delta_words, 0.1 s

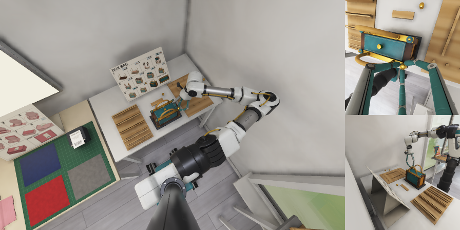R 40 968 428, -27 95 -15, 94 30 18, 16, tips 0 -13 199, 14 4 199, -13 7 200. Base. Camera 1117, 0 93 36, 100 0 0

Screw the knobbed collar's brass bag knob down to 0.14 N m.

R near 1 tipaway 1 ccw 6 tipleft 1 open 2t500499500i501501500m499501500 B500500500
